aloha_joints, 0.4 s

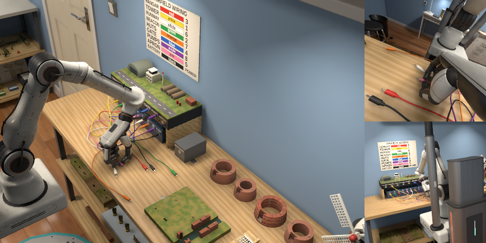R joints 0 25 107 -44 105 158, 441 -55 -2, -2 -29 -96, -100 3 1, 0, tips 25 52 155, 28 77 156, 9 62 99, -14 57 89, -30 57 80. Torso joints 408. Base. Camera -134 -1266 1181, 48 65 -59, 80 -60 0
[0.003, 0.442, 1.861, -0.766, 1.833, 2.751, 0.00, 0.025, 0.052, 0.155, 0.028, 0.077, 0.156, 0.009, 0.062, 0.099, -0.014, 0.057, 0.089, -0.030, 0.057, 0.080, 0.408, 0.000, 0.000, 0.000]

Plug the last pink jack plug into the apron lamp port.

[-0.013, 0.395, 1.872, -0.814, 1.863, 2.693, 0.00, 0.026, 0.063, 0.150, 0.028, 0.066, 0.151, 0.009, 0.061, 0.092, -0.014, 0.059, 0.082, -0.030, 0.059, 0.075, 0.408, 0.000, 0.000, 0.000]
